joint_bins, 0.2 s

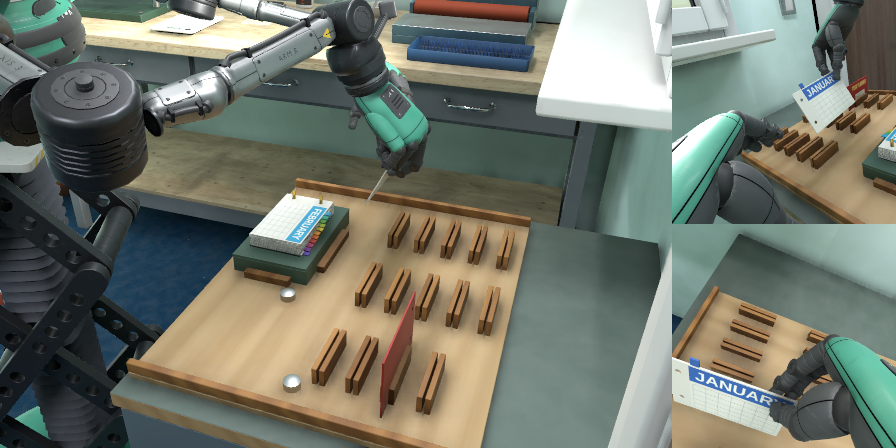R joints 70 41 -66 91 56 -80 82, 570 -142 177, -11 37 -92, 84 -46 -29, 0, tips 15 42 124, 23 53 125, 6 53 125, -10 43 56, -22 42 51. L joints 62 39 -67 57 141 -60 -64, 573 128 137, -14 -61 -78, -55 71 -45, 96, tips 15 12 123, 21 -106 124, 4 -106 125, -13 -107 122, -28 -104 102. Torso joints 324. Base. Camera 446 -974 580, 5 86 -52, 100 -6 0

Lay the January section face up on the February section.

126 125 135 115 158 107 124 0 128 128 128 128 128 128 128 128 128 128 128 128 128 128 128 128 128 128 128 128 128 128 255 128 128 128 128 128 128 128 128 128 128 128 128 128 128 128 128 128 128 128
